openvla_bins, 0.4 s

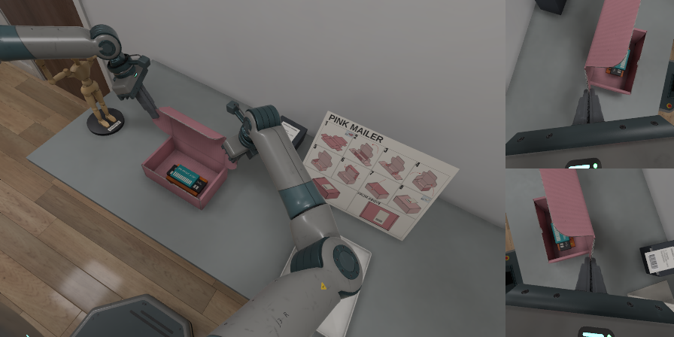R -56 -34 894, -30 28 91, 80 -44 40, 2. L -324 -182 957, 24 57 79, -11 82 -56, 2. Base. Camera 918, 10 -54 -84

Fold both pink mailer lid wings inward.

106 131 124 116 192 222 0 135 147 116 143 66 35 0 128 128 128
